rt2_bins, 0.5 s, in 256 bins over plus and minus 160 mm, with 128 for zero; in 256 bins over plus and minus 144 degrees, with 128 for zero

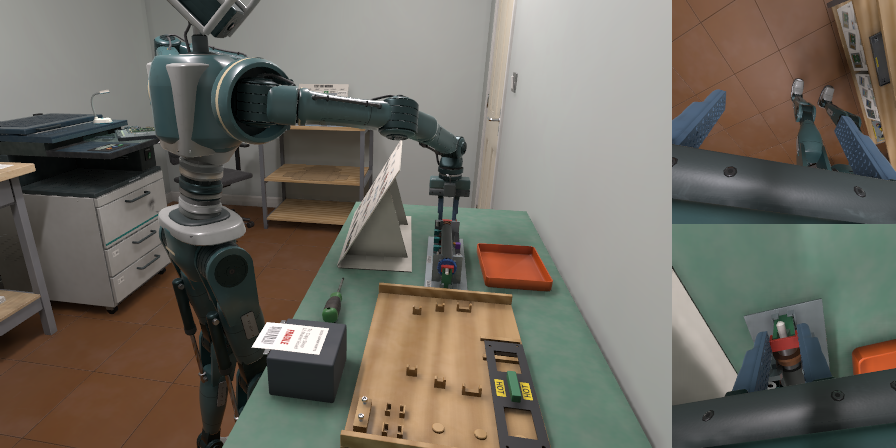R 583 -341 69, -1 -2 -100, 63 -77 1, 27. L 367 327 270, 0 0 -100, 0 -100 0, 110. Base. Camera -460 -1138 532, 58 73 -35, 78 -62 -1

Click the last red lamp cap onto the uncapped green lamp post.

0 128 128 129 128 128 128 255 128 128 128 128 128 128 0 128 128 128
